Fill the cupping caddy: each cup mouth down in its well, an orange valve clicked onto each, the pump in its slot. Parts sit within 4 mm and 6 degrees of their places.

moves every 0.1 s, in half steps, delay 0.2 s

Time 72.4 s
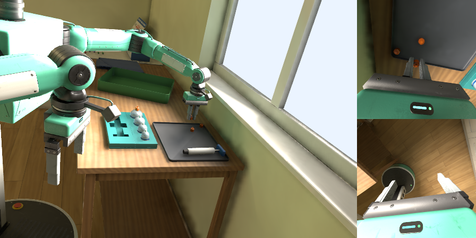C524 R458599386501600500488500401110e383561334 L541644580500600500406500466016e461575626

L394476453
L391488452
L391494452
L393498451
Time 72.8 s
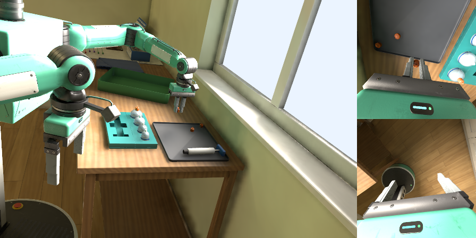C524 R458600386501600500488500401110e383561334 L522636572501600500406501466016e453571634

L398500453e485498511
L407500458e489496509
L420500464e496498502
L438500471
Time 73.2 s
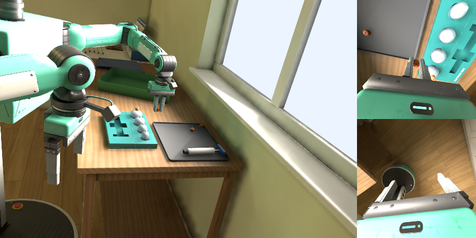C524 R458599386501600500488500401110e383561334 L499635561501600500406501466016e447572638

L455502480
L474510489
L490516498
L498510501
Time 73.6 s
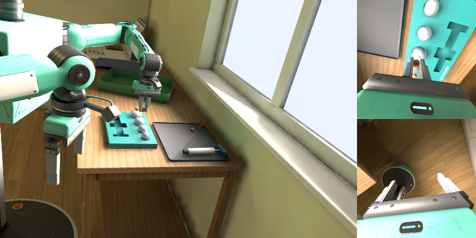C524 R458599386501600500488500401110e383561334 L485635555500600500406500466016e446571639

hold
hold
L498500501
L496502502
L496506502
